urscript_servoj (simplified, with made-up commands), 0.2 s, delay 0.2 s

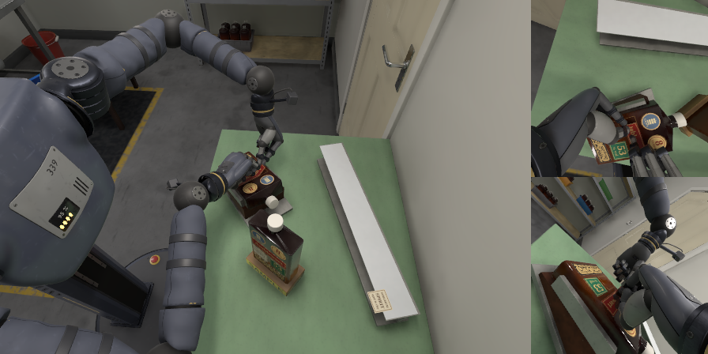R joints 53 6 -85 108 7 -51 32, 410 226 104, 45 33 -83, 21 86 46, 0, tips 21 44 81, 17 49 125, 6 44 75, -10 40 66, -22 39 60. L joints 74 75 -85 109 -81 65 -97, 446 270 105, -29 -75 -59, -54 -38 75, 0, tips 16 -29 125, 18 -42 122, 7 -45 62, -10 -42 56, -21 -42 51. Torso joints 691. Camera 508 -240 726, -7 59 -80, 100 8 -3
right: servoj([0.9283, 0.1022, -1.4826, 1.8853, 0.1205, -0.8929, 0.5587])
right: rq_move(255)
right: set_thumb([0.021, 0.044, 0.081])
right: set_index([0.017, 0.049, 0.125])
right: set_middle([0.006, 0.044, 0.075])
right: set_ring([-0.010, 0.040, 0.066])
right: set_little([-0.022, 0.039, 0.060])
left: servoj([1.2905, 1.3119, -1.4885, 1.8950, -1.4103, 1.1342, -1.6972])
left: rq_move(255)
left: set_thumb([0.016, -0.029, 0.125])
left: set_index([0.018, -0.042, 0.122])
left: set_middle([0.007, -0.045, 0.062])
left: set_ring([-0.010, -0.042, 0.056])
left: set_little([-0.021, -0.042, 0.051])
set_torso([0.691])

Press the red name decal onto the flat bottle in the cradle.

right: servoj([0.9236, 0.1097, -1.4903, 1.8757, 0.1250, -0.8928, 0.5570])
right: set_index([0.020, 0.032, 0.118])
right: set_middle([0.006, 0.043, 0.075])
right: set_ring([-0.010, 0.040, 0.067])
right: set_little([-0.022, 0.038, 0.061])
left: servoj([1.3012, 1.3099, -1.4757, 1.8817, -1.3991, 1.1556, -1.7008])
left: set_thumb([0.016, -0.031, 0.124])
left: set_index([0.019, -0.038, 0.121])
left: set_little([-0.021, -0.041, 0.051])
